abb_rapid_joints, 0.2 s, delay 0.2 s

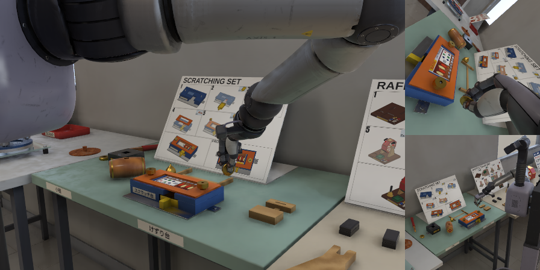R joints 110 81 43 120 -100 -19 -4, 436 -191 84, 11 10 -99, 73 67 15, 0, tips 11 34 104, 20 44 105, 5 43 105, -8 36 47. Torso joints 761. Base. Camera -290 -397 315, 92 34 -20, 34 -94 -2
MoveAbsJ [109.7,80.6,42.7,120.2,-99.5,-18.9,-3.5], vmax, fine, tool0;
g_MoveTo 0.0;
Set_thumb [10.7,34.4,103.8];
Set_index [19.8,43.8,104.9];
Set_middle [5.2,42.8,105.2];
Set_ring [-8.3,35.8,46.8];
Set_torso [760.6];
Set_base [0.0,0.0,0.0];

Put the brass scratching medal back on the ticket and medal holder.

MoveAbsJ [109.5,91.3,43.2,125.2,-144.6,-31.6,51.4], vmax, fine, tool0;
g_MoveTo 0.1;
Set_thumb [12.7,64.2,86.8];
Set_index [18.0,35.9,101.3];
Set_middle [3.2,23.9,92.2];
Set_torso [761.8];
Set_base [0.1,-0.2,0.0];
